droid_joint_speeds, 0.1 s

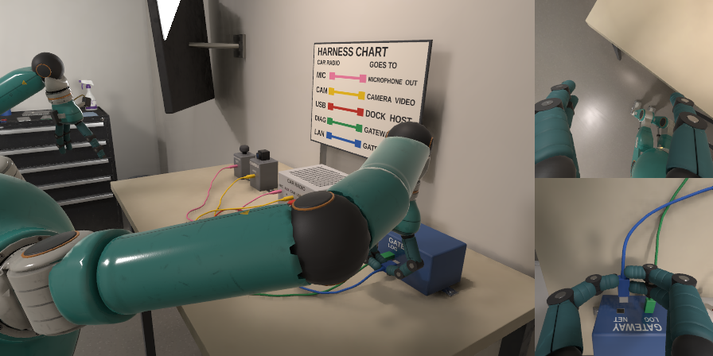R joints 130 87 -88 76 -72 98 115, 564 -408 57, -5 5 -100, 11 99 5, 7, tips 0 -14 129, 12 8 130, -12 12 131. L joints 141 125 -65 126 -67 111 -35, 340 419 165, 24 9 -97, 33 -94 0, 126, tips 0 75 145, 12 -74 147, -12 -74 147. Torso joints 305. Base. Camera 0 -706 432, 65 69 -31, 73 -68 0

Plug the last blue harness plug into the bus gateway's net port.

[-0.08, -0.12, -0.01, -0.22, -0.01, -0.07, 0.01, 1.00, 0.000, 0.000, 0.000, 0.000, 0.000, 0.000, 0.000, 0.000, 0.000, 0.00, 0.00, 0.00, 0.00, 0.00, 0.00, 0.00, 0.00, 0.000, 0.000, 0.000, 0.000, 0.000, 0.000, 0.000, 0.000, 0.000, 0.000, 0.000, 0.000, 0.00]
